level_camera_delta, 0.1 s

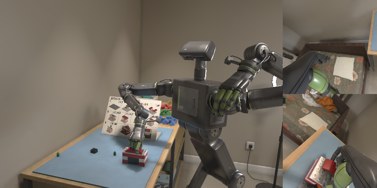R 2 530 1143, -1 100 0, -24 0 -97, 22, tips 16 21 106, 17 72 107, 7 45 62, -10 43 56, -22 41 51. L 302 182 747, 0 100 0, 87 0 50, 96, tips 15 12 123, 21 -106 124, 4 -106 125, -13 -107 122, -28 -104 102. Base. Camera 1410, 1 18 98, 100 -3 0

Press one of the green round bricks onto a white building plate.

R500494499500500500501t500500499i499501500m500499505r500499504l500499503 L500500500 B500500500
